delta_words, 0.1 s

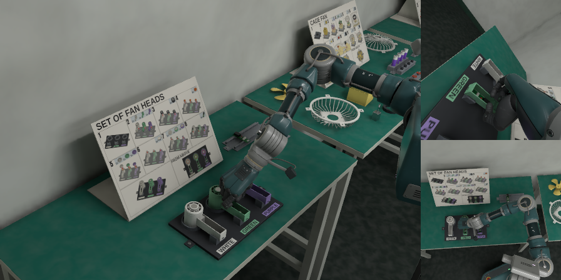R 134 986 1093, -17 97 16, -67 0 -74, 7, tips 18 30 106, 18 60 107, 7 44 65, -10 42 58, -22 41 52. Base. Camera 1035, 4 57 82, 100 -7 0

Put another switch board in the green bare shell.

R right 0 tipaway 0 open 4t500498500i499504501m500500500r500500500l500500500 B500500500
